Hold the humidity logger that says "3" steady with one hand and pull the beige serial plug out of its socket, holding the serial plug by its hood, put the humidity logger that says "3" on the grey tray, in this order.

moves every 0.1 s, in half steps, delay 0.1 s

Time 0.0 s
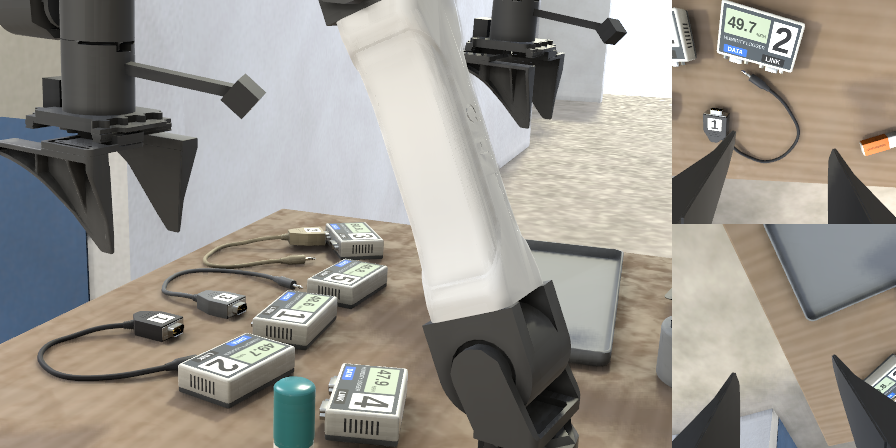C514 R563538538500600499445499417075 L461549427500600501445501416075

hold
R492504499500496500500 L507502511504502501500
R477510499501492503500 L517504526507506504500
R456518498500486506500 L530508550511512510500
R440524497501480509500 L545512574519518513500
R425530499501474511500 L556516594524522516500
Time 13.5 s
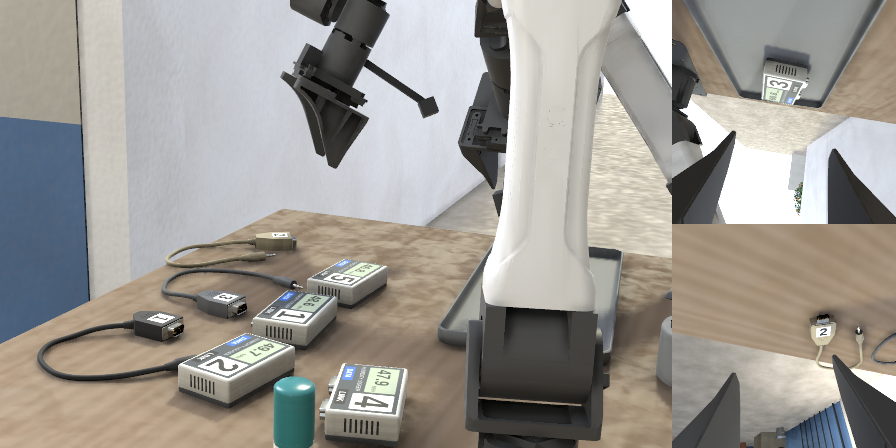C514 R497554547458589485523495403075 L551548490535566567412499548075

hold
hold
hold
hold
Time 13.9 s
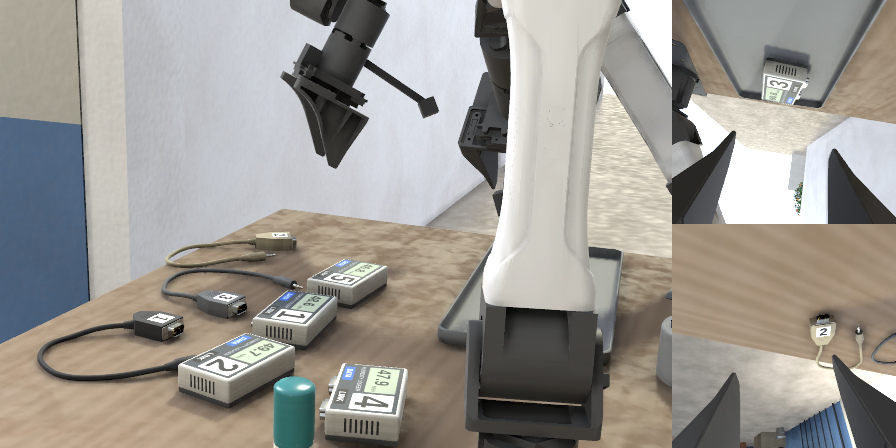C514 R497554547458589485523495403075 L551548490535566567412499548075

done
